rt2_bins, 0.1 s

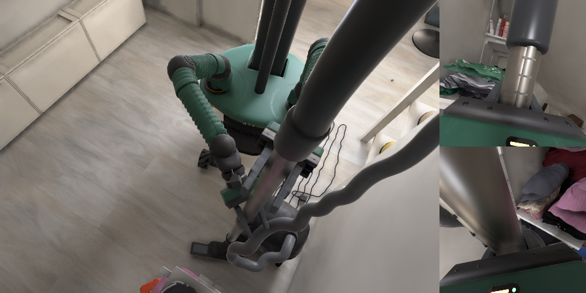R 687 120 733, 61 62 -49, 69 -72 -6, 44. L 720 71 1106, 95 -26 20, -26 -96 1, 42. Base. Camera 865 30 1514, -45 -11 -88, -30 95 4

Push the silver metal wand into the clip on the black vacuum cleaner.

0 126 128 128 128 128 128 173 126 129 128 128 128 128 179 128 128 128
